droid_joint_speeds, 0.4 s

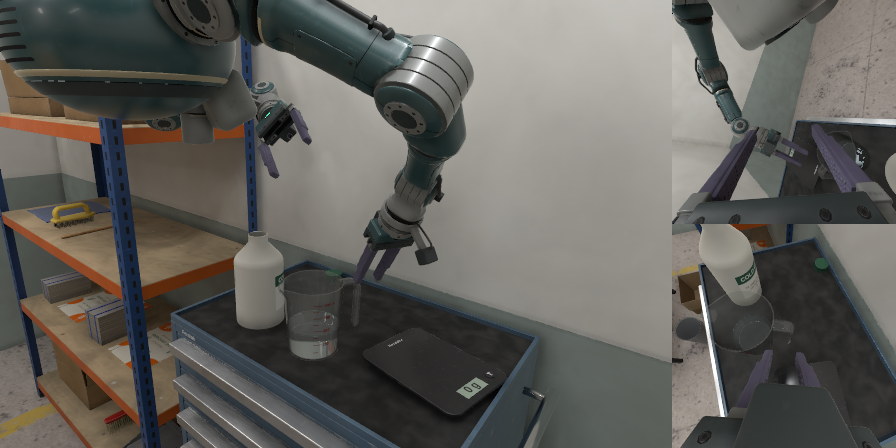R joints 37 62 -78 91 95 -34 -54, 308 -206 171, 19 49 -85, 92 -40 -3, 33. L joints 49 25 -56 90 112 -78 55, 256 -52 385, -45 -77 -45, -33 61 -72, 80. Torso joints 939. Camera -296 -614 482, 75 60 -28, 63 -77 2

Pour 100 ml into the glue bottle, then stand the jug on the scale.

[-0.09, -0.03, 0.08, -0.12, 0.24, 0.07, -0.20, 0.58, -0.97, 0.14, 0.37, 0.17, 0.45, 0.63, -0.23, 0.00, 0.000]
